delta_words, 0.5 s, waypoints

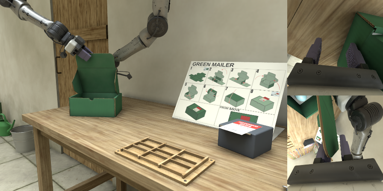R -274 -1 1080, 73 65 21, 9 -40 91, 24. L -179 206 1198, 0 100 0, -10 0 -99, 59. Base. Camera 291, 0 18 98, 100 0 0

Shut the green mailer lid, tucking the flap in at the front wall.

R right 9 down 25 near 14 tipaway 31 tipright 3 close 14 L near 1 tipaway 0 open 1 B500500500
